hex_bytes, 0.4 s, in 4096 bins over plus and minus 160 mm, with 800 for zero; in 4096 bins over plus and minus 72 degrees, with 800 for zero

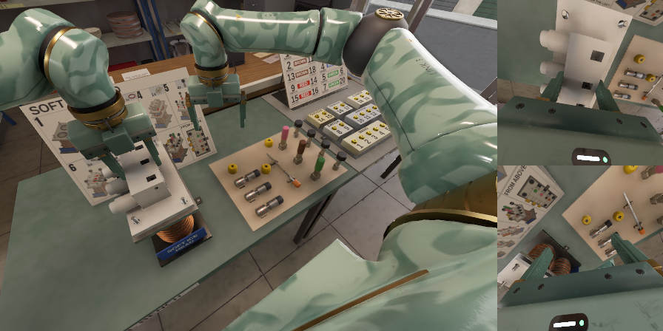R -77 315 412, -1 100 0, 99 1 11, 110. L -224 300 252, 0 100 0, 83 0 55, 58. Base. Camera 518, 0 76 65, 100 0 0

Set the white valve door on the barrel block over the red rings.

8008008008008008000008007F881B7F6807800524800800800
